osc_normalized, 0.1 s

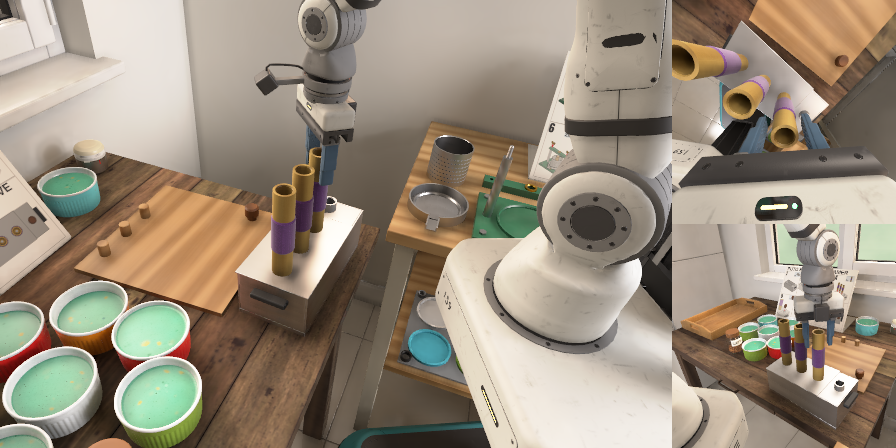R 337 -259 176, 0 -1 -100, 29 -96 1, 48. Base. Camera 418 365 561, -15 -77 -62, -99 12 9

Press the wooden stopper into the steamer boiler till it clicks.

[0.008, -0.012, 0.098, 0.009, -0.016, 0.000, 0.12, 0.000, 0.000, 0.000]
